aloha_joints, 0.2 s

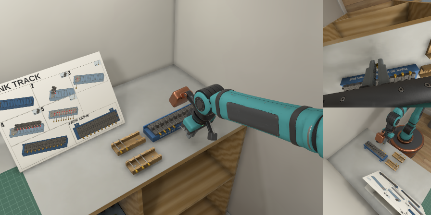R joints -14 -8 120 2 48 -4, 607 145 42, 32 11 -94, -30 95 1, 7. Camera -108 496 824, 73 -24 -64, -32 -95 0
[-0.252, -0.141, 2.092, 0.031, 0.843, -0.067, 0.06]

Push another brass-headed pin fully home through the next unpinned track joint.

[-0.247, -0.126, 2.088, 0.026, 0.830, -0.070, 0.00]
